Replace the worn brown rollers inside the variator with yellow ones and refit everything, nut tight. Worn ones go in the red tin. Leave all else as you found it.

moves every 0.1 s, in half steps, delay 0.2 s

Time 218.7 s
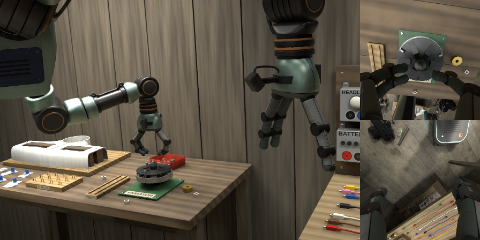C512 R544552416500600500461500592126t500425646i512574647m488574647e492445380 L470604600500600500591500458041t500529629i512472631m488472631e398558569

Lt500522516i500472516m500472516
Lt500537514i500466513m500466513
Lt500534507i500471506m500471506
Lt500522500
Lt500510498i500490499m500490499
Lt500504499
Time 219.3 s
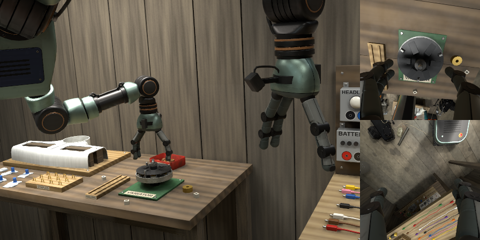C512 R544552416500600500461500592126t500425646i512574647m488574647e492445380 L470604600500600500591500458102t500559647i512440647m488440647e398558569

hold
hold
L495498502500504500500t500489500i500509500m500509500
L487496506500510500500t500487500i500513500m500512500
L479496511500520500500t500489500i500512500m500511500
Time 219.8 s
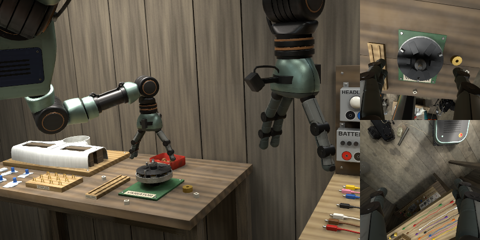C512 R544552416500600500461500592126t500425646i512574647m488574647e492445380 L470604600500600500591500458126t500575645i512426646m488426647e398558569

L471494514500528500500t500492500i500511500m500511500
L462492520500534500500t500494500i500511500m500511500
L457492522500540500500t500494500i500511500m500511500
L457494522498542499500t500494500i500511500m500511500
L457496522498542499500t500493500i500512500m500511500
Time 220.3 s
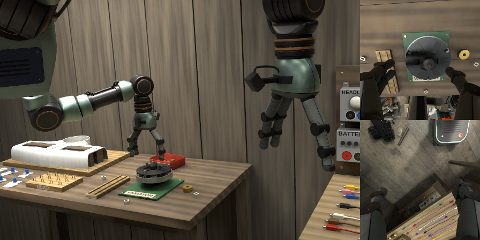C512 R544552416500600500461500592126t500425646i512574647m488574647e492445380 L465603604500600500581501441098t500559646i512445647m488444647e392556574

L458502520500540500500t500492500i500512500m500511500
L457508522501542498500t500492500i500512500m500511500
L460512521501542498500t500492500i500512500m500512500
L460512521500540500500t500491500i500512500m500512500
L460512521500540500500t500491500i500512500m500513500
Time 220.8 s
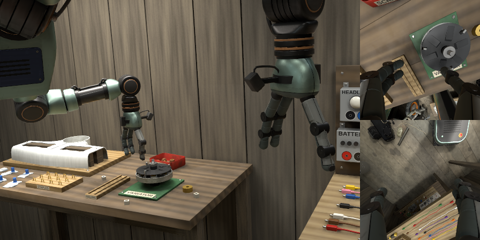C512 R544552416500600500461500592126t500425646i512574647m488574647e492445380 L454604609500600500553500415070t500548646i512462647m488461647e379549582

L457514522500540500500t500489500i500513500m500513500
L457514522500540500500t500488500i500506500m500511500
L458512520500540500500t500487500i500506500m500506500
L460512521500540500500t500487499m500504499
L457514522500542500500t500496499i500504499m500504499
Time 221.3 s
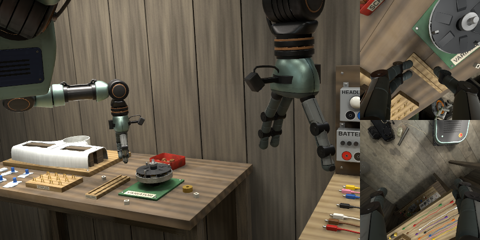C512 R544552416500600500461500592126t500425646i512574647m488574647e492445380 L443607615500600500518500402038t500534646i512479647m488479647e369541587

L458514520500540500500t500489496i500510497m500510497
L458512520500540500500t500497500i500501500m500501500
L460512521500540500500t500491497i500506498m500505498
L457514522500542500500t500501501i500496501m500496501
L458514520500542500500t500500501m500496501
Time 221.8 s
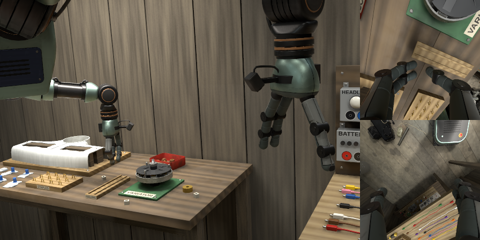C512 R544552416500600500461500592126t500425646i512574647m488574647e492445380 L433611620500600500482500402015t500519644i512487645m488487645e362532592

L460514519500538500500t500502502
L466520517500534500500
L473524513500526500500
L482528508500518500500
L490526503
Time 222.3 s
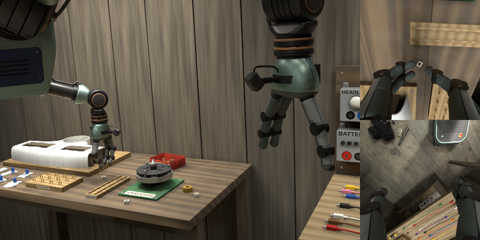C512 R544552416500600500461500592126t500425646i512574647m488574647e492445380 L423616626500600500449500414019t500519645i512483646m488483646e357526594

L496520500
L498514499500502500500
hold
hold
hold
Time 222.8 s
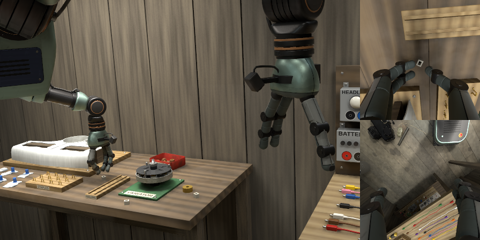C512 R544552416500600500461500592126t500425646i512574647m488574647e492445380 L421622627500600499442499419019t500519645i512483646m488483646e358531591

hold
hold
L499498497
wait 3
L498502499501496498500
L499504497503492499500
L499510497502490501500
L500516496500490500500
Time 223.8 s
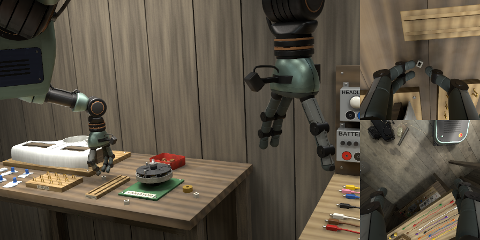C512 R544552416500600500461500592126t500425646i512574647m488574647e492445380 L421622627500600500441500419019t500519645i512483646m488483646e358531591

L499518497
L499516497501496498500
L498512499
L498508499
hold
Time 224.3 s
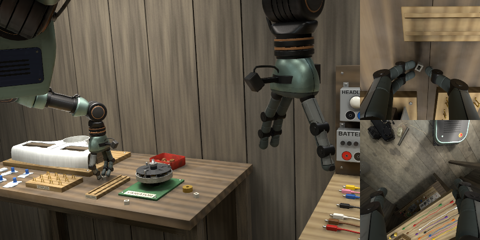C512 R544552416500600500461500592126t500425646i512574647m488574647e492445380 L421627627501600500448501415019t500519645i512483646m488483646e359535588

hold
hold
Lt500495500i500504500m500504500
hold
Lt500495500i500504500m500505500
Lt500495500i500504500m500505500
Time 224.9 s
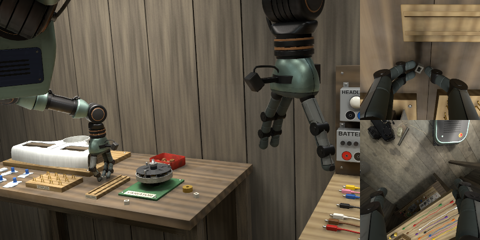C512 R544552416500600500461500592126t500425646i512574647m488574647e492445380 L421628627501600501448501415017t500518645i512484646m488484646e359536587

Lt500495500i500504500m500505500
Lt500498500i500502500m500505500
Lt500501500i500499500m500505500
Lm500505500
Lt500496498i500503499m500501499
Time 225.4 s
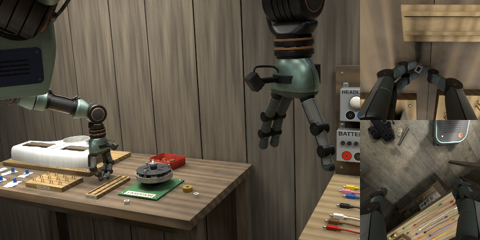C512 R544552416500600500461500592126t500425646i512574647m488574647e492445380 L421628627501600501448501415006t500512646i512487647m488491647e359536587

Lt500492497i500506498m500502498
L498496499t500495499i500504499m500500499
L498492499t500496499i500505499m500501499
L501484498i500505498
L503476497t500496498i500506498m500502499
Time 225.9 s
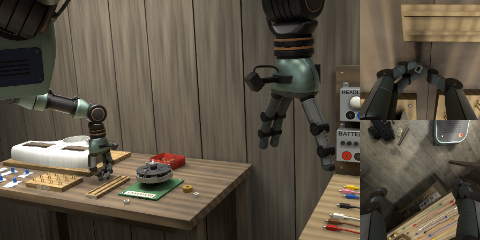C512 R544552416500600500461500592126t500425646i512574647m488574647e492445380 L421628627501600501448501415003t500510645i512487647m488494646e359536588

L513468494
L529462488500502500500
L551458479
L573456473499504502500i500506498
L588458468499504502500t500495499
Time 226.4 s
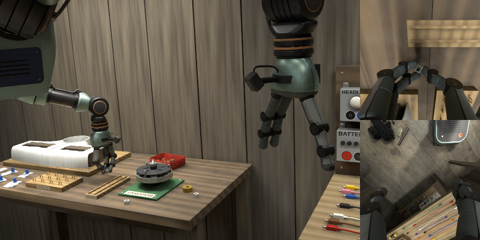C512 R544552416500600500461500592126t500425646i512574647m488574647e492445380 L426620625501600501447501415003t500510645i512487647m488494645e359532590

L598456463500506500500
L594458464t500495498
L593458466500504500500i500507498
L583466468500504500500
L566478474500504500500t500495498i500508497
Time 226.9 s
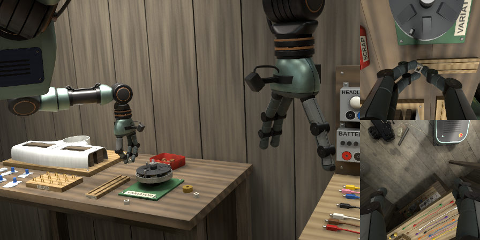C512 R544552416500600500461500592126t500425646i512574647m488574647e492445380 L449609617500600500444500417002t500510645i512487647m488494645e374545585

L543494483
L523506490
L509510495
L500510500
hold
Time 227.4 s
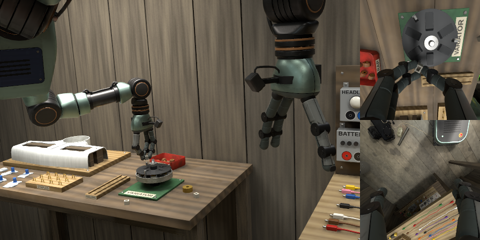C512 R544552416500600500461500592126t500425646i512574647m488574647e492445380 L463607611500600500442500418002t500510645i512488647m488494645e390553578

L498502499
L498500499
hold
hold
L496500500501500496500
L496500499501500492500
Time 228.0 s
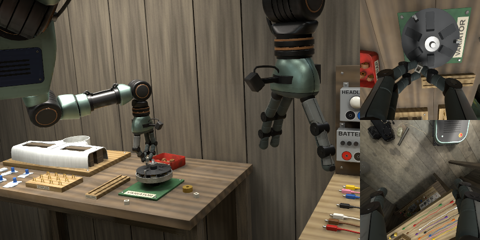C512 R544552416500600500461500592126t500425646i512574647m488574647e492445380 L463608611500600500442500418002t500510645i512488647m488494645e391554577

L494504498502500490500
L494508500501498492500
L496508500m500501500
L498506499501500498500
hold
